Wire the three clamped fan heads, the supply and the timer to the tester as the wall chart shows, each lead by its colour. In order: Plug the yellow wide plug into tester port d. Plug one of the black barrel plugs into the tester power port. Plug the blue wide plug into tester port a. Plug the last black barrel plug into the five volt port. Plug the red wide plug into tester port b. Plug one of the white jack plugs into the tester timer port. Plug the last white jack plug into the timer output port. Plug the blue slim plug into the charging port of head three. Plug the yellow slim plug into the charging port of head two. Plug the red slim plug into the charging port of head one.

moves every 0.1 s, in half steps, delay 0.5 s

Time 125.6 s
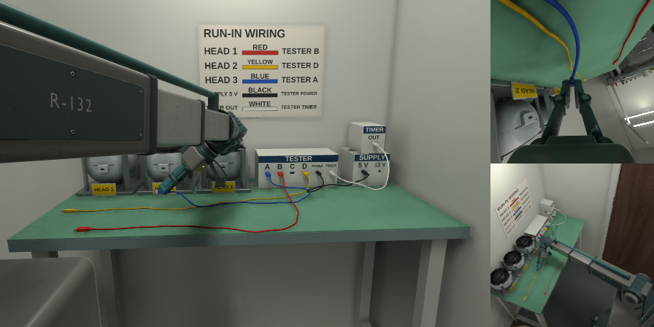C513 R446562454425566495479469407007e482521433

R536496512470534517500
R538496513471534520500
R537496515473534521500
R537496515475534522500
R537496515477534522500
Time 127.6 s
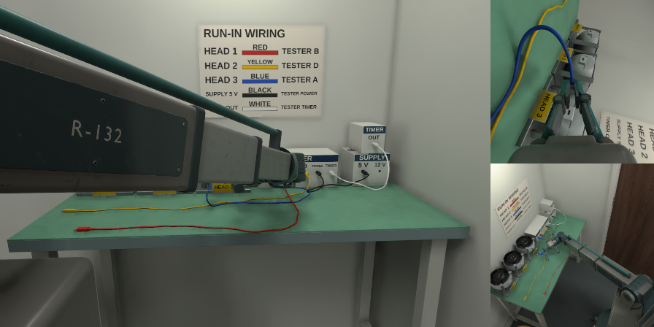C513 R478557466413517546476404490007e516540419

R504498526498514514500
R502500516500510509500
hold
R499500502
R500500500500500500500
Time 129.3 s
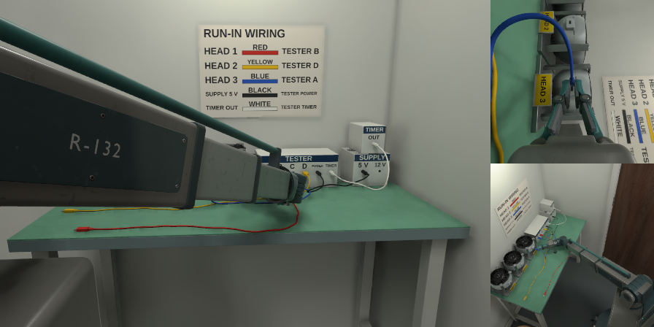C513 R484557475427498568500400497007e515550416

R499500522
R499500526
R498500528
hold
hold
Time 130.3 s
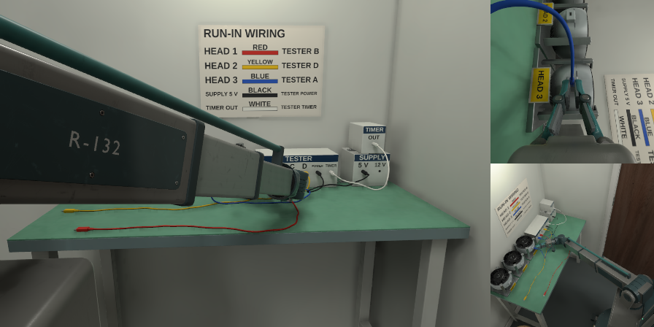C513 R486557480425499567500400498007e517550421

hold
hold
R499500497500498500520
hold
hold
hold
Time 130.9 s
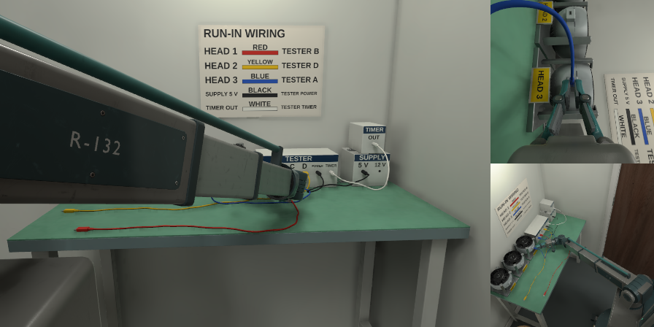C513 R486557480427499568500400498007e516550420

hold
hold
hold
R500500500
hold
hold
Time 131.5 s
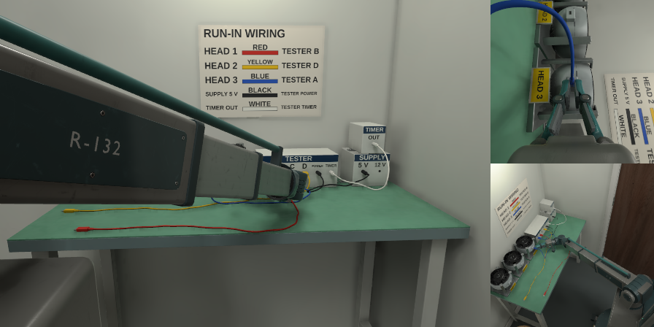C513 R485557480427499568500400498008e516550420

R518500484
R537496466
R552468453
R546436453500498500500
R509418456501490492500
R468422459502482481500
R430440460504474471500
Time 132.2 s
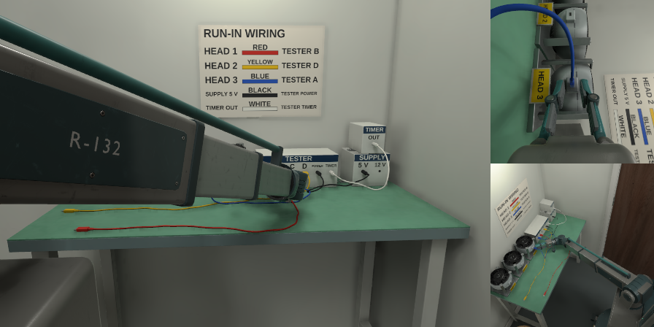C513 R486557479426499568500400498027e517550420

R413454461507468466500
R404468461508466464500
R403474463509464465500
R405482468511466466500
R409490472513466466500
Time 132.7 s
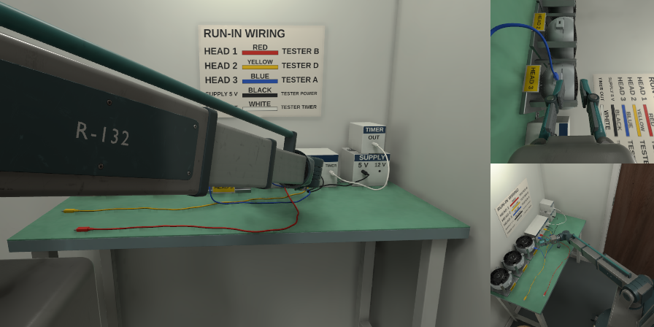C513 R491546470424501565496400497027e522539412

R412500476513466466500
R417506480516464465500
R417514484517464466500
R422518489518466469500
R422522489520466470500
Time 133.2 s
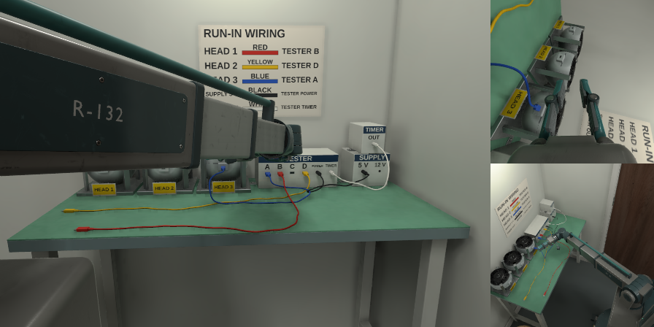C513 R472538462413519546473404488027e511523414

R424524490522466470500
R422524489524466471500
R422522489525466474500
R422522489527466475500
R424522490529466476500
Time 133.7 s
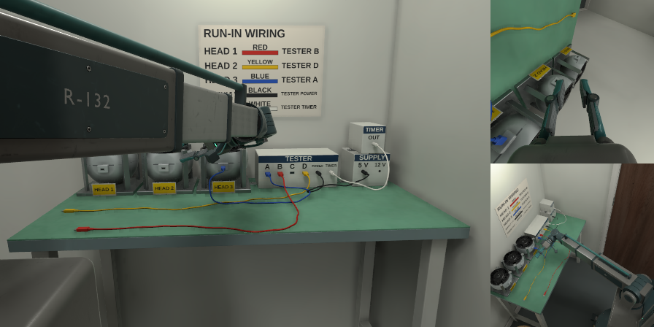C513 R455540458411536527456416469027e497516420

R424522490530466478500
R424522490530466478500
R424522490531466481500
R423522491532466482500
R423522491533466484500
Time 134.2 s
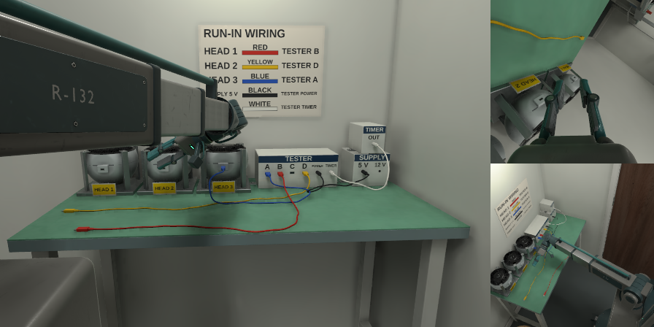C513 R438545456415550514451432445027e481513424

R423522491533466484500
R424522490534466487500
R421522491534466487500
R418522487535466490500
R413522485535466491500
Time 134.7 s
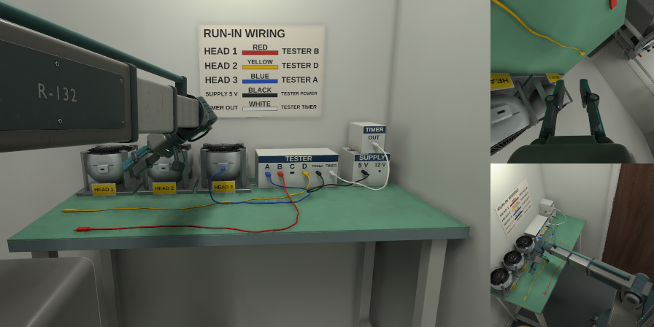C513 R422549454421561505459454421027e464512426

R412522482533470495500
R417522480528474497500
R431518482522480499500
R447514485516486498500
R469508490
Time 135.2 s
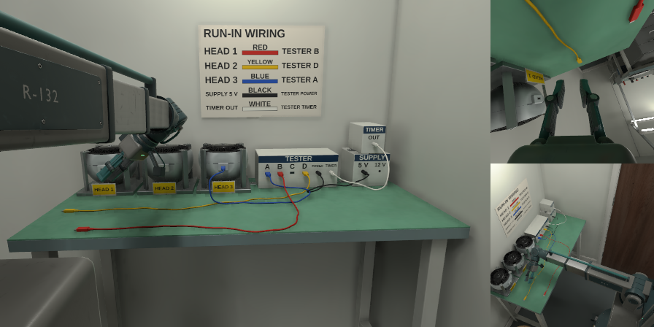C513 R406554452426567502478479405027e447513426

hold
hold
hold
R500500500
hold
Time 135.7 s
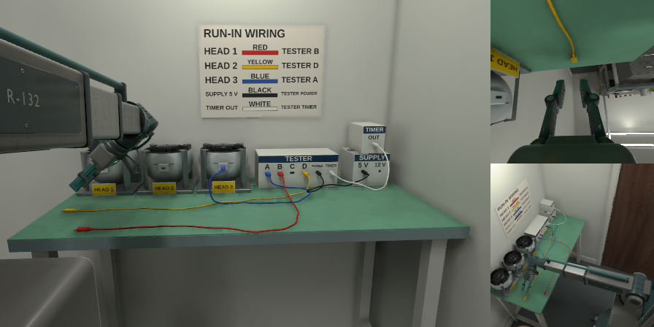C513 R390558449428569502495498400027e433516422

hold
R490520498500494500500
R481542498500490500500
R477562496500488500500
R481568498500490500500
R490560498
R496546500500496500500
R498528499
